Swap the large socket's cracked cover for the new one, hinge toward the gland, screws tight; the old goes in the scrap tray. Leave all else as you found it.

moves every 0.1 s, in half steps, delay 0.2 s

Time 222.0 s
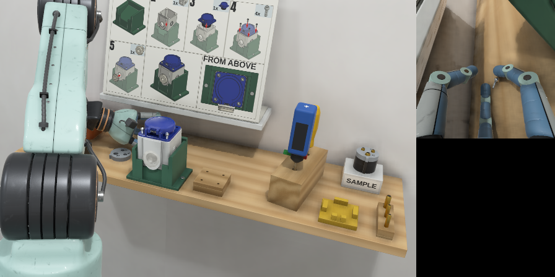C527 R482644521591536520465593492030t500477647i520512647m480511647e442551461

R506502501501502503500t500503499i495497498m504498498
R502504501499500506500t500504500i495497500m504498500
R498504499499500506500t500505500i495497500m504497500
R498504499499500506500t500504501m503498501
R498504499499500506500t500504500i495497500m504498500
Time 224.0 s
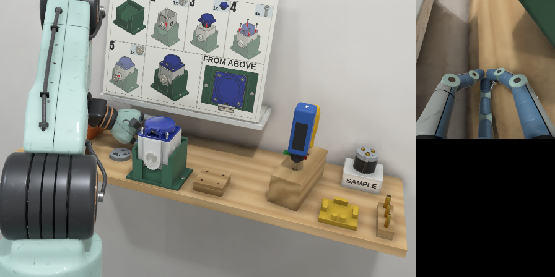C527 R482646521588544520457590490004t500489647i509505647m491505647e444549460

R485500498499488506500
R488500498499486506500
R486498497498484508500
R486500497496484507500
R492500498497490505500
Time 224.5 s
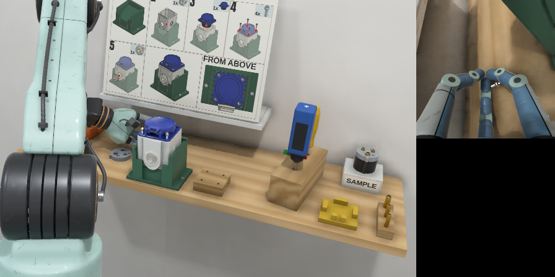C527 R478645521583548529454587484004t500489647i509505647m492505647e444544457

hold
hold
hold
hold
hold
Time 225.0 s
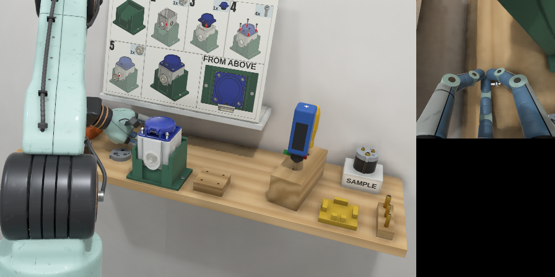C527 R476646521579552533452586480004t500489647i509505647m492505647e444541455

hold
R496498500498500503500
R488498500498500508500
R487498499496500511500
R487498499495500513500
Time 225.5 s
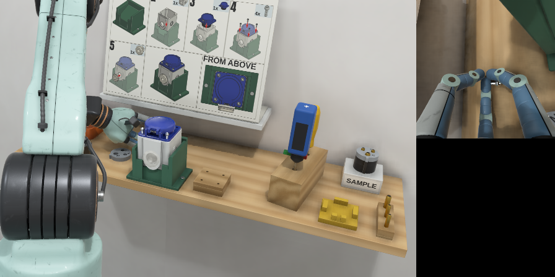C527 R476645521578553532451585479004t500489647i509505647m492505647e444541455

R487498495495502513500
R489498491495502513500
R493500489495502513500
R494500490496502511500
R497498494496502507500
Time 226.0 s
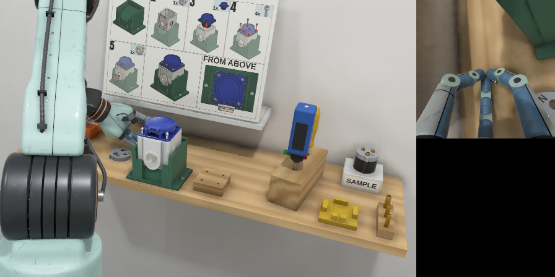C527 R472645519572563529441577476004t500489647i509505647m492505647e445537452

R499500497
hold
hold
hold
hold
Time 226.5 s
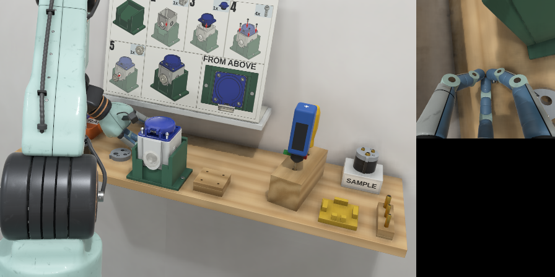C527 R471645518569567527438574475004t500489647i509505647m492505647e446535450

hold
R498500496501498503500
R494500490499496506500
R493498487497496505500
R493498489497496505500
R491500488497496505500
